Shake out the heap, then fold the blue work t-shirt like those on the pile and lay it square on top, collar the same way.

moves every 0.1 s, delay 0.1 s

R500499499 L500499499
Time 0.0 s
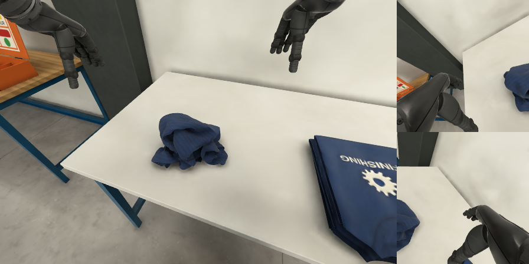C544 R551536351500600500502500600096t515488623i521606624m504606625r487607622l472604602e604527284 L434542346500600500498500400096t515512623i521394624m504394625r487393622l472396602e383536279 E501535

E490501
E465505
E431510
E402514
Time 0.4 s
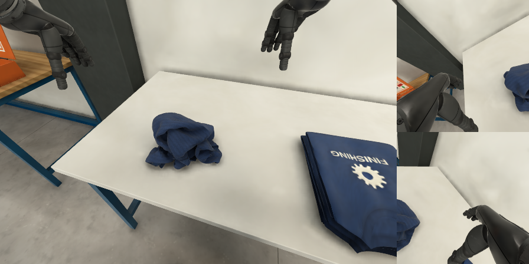C544 R542535355500600500495500600096t515488623i521606624m504606625r487607622l472604602e600527291 L426542342500600500505500400096t515512623i521394624m504394625r487393622l472396602e380536271 E497536

E388516
E395515
R501499499 E422511
hold
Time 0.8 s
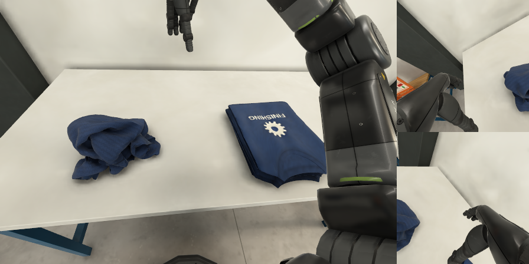C547 R492535362500600500458500591096t515488623i521606624m504606625r487607622l472604602e569526325 L389541306500600500542500409096t515512623i521394624m504394625r487393622l472396602e373535223 E475539

hold
hold
hold
hold
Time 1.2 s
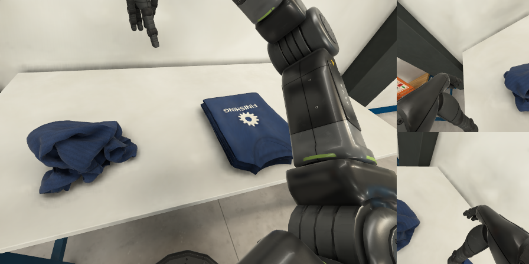C547 R472534360500600500445500583096t515488623i521606624m504606625r487607622l472604602e553526335 L379541289500600500555500417096t515512623i521394624m504394625r487393622l472396602e376535205 E466540

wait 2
E508500
E532500
E565500
E595500
E610500
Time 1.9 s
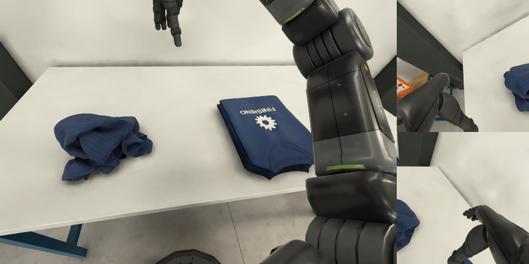C548 R491534362500600500458500591096t515488623i521606624m504606625r487607622l472604602e568526325 L389540306500600500542500409096t515512623i521394624m504394625r487393622l472396602e373535223 E474540

E604500
E577500
hold
hold
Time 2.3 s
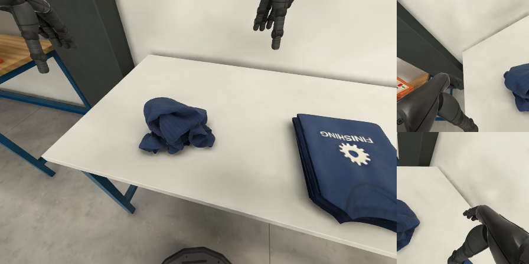C549 R544534355500600500497500600096t515488623i521606624m504606625r487607622l472604602e600525291 L428540344500600500503500400096t515512623i521394624m504394625r487393622l472396602e381534273 E498540

hold
hold
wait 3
B501503497
B502513487
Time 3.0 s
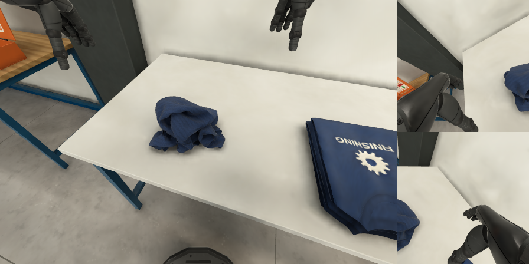C549 R549534353500600500501500600096t515488623i521606624m504606625r487607622l472604602e603525287 L432540346500600500499500400096t515512623i521394624m504394625r487393622l472396602e383534278 E500540

L500499499 B505527472
B508541458
B510551449
B511556444
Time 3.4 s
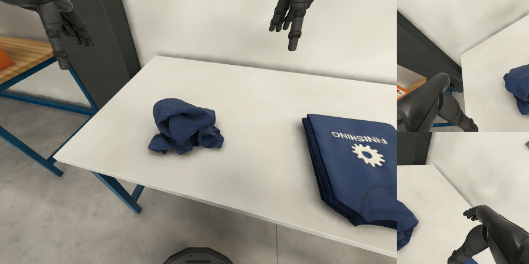C549 R548534353500600500501500600096t515488623i521606624m504606625r487607622l472604602e601525288 L432540346499600500499500400096t515512623i521394624m504394625r487393622l472396602e381534278 E500540

B512558442
B512554445
B510546452
B507535463
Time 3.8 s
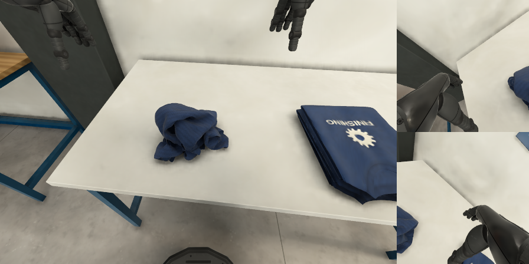C549 R549534353500600500501500600096t515488623i521606624m504606625r487607622l472604602e603526287 L433540347500600500499500400096t515512623i521394624m504394625r487393622l472396602e384534278 E500540

B504522478
B502509491
hold
hold
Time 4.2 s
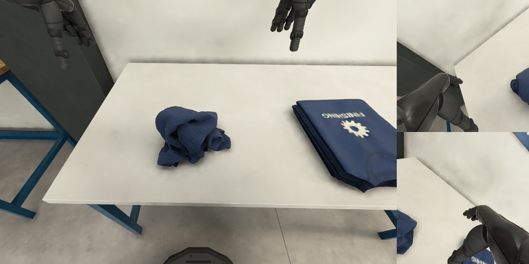C549 R550534353500600500501500600096t515488623i521606624m504606625r487607622l472604602e605526286 L433540346500600500499500400096t515512623i521394624m504394625r487393622l472396602e384534278 E500540

hold
hold
hold
hold
